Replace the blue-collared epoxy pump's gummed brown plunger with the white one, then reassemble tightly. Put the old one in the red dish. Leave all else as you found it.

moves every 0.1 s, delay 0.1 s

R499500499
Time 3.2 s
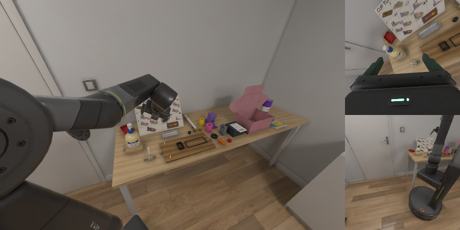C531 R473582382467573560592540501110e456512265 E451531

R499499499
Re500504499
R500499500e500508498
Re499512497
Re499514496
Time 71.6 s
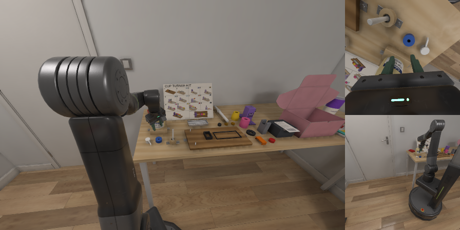C531 R476609399502596528421518441040e465515298 E466531

R499478512511515505496
R498478512511515506500
R498479512510515506500
R498479513510514506500
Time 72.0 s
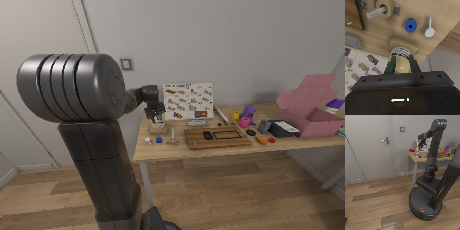C531 R475599404502591542409519464036e466514293 E466531

R498479513511514506500
R498479513511514507500
R498480513510513508500
R498479514510513509500
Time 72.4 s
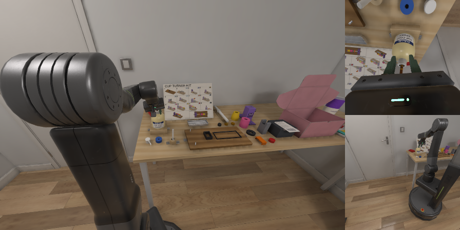C531 R475590410503583555402512487036e466513290 E466531

R498479513511513509500
R498481512509510507500
R498484510506507505500
R499489507504504503500
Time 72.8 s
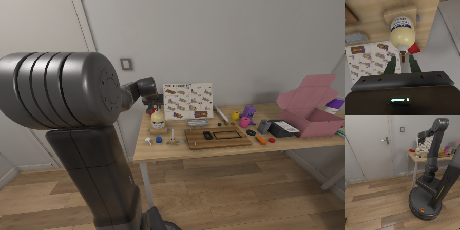C531 R474582416503576565400501504036e466513289 E466531

R499494503
R500497501
R500499500500500500500
hold
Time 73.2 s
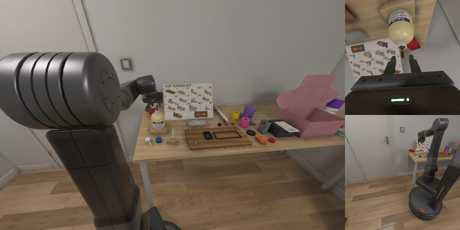C531 R474581417504575566400500505036e466513289 E466531

hold
R500508506500500500495
R500516513500500500490
R501518516
R501515514
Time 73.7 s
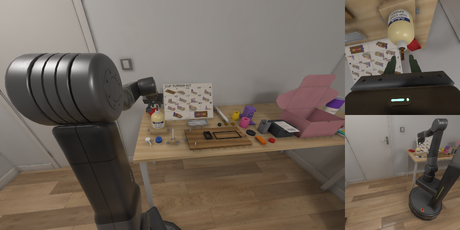C531 R474584420503575566400500505036e465514293 E466531

R500509507
hold
hold
R500499499500500500474
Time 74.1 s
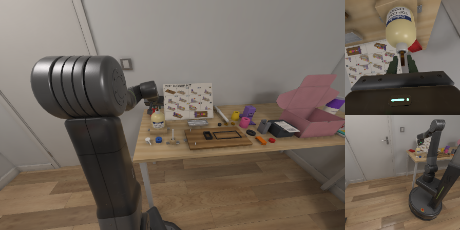C531 R474589424503575566400500505026e465515298 E466531

hold
hold
hold
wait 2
R499488500
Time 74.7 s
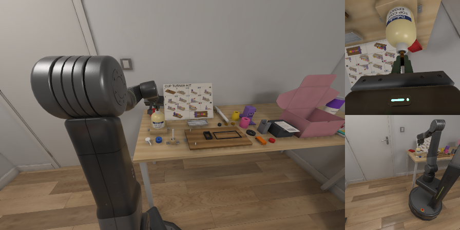C531 R474589424503575566400500505008e465515298 E466531

R499475500
R500467499
R500464499
R499461502500499500500
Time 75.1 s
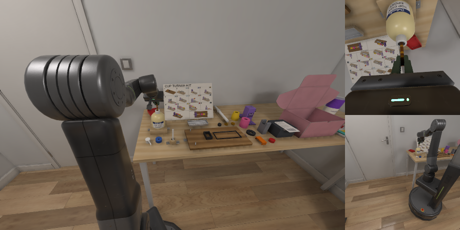C531 R474580424504575566400500505008e465514296 E466531

R497463507498498499500
R494474520496496499500
R490487532494493498500
R489504541493492498500
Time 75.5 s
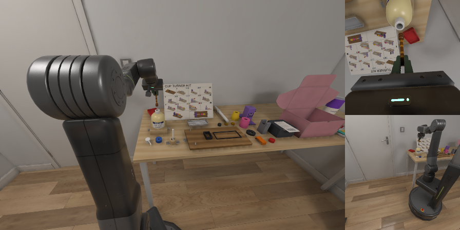C531 R473565428502577563400501502008e465515299 E466531

R487516544492491498500
R487526544492490498500
R488531541492489498500
R489534537492489499500
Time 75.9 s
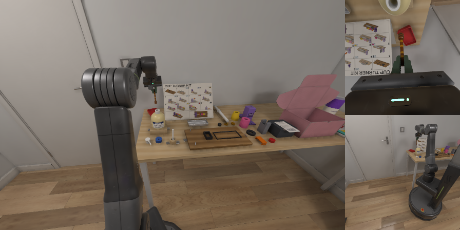C531 R467573449496586552401504485008e462528330 E466531

R489536535492490499500
R490539533493490499500
R490540531493489500500
R492538527494490500500
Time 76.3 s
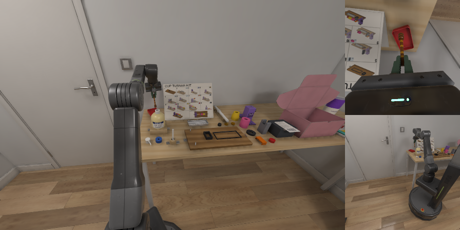C531 R462588463491591541404503471008e460540347 E466531

R493534522495492500500
R495523514497495500500
R497512507499498500500
R499505502
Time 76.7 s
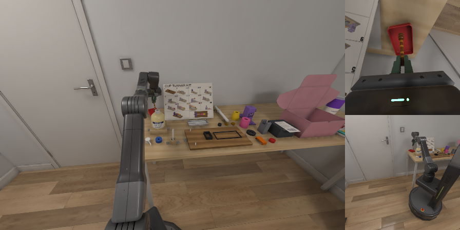C531 R459603473486594532409500459008e459558362 E466531

R499503501
R500501500500500500500
hold
R500498499
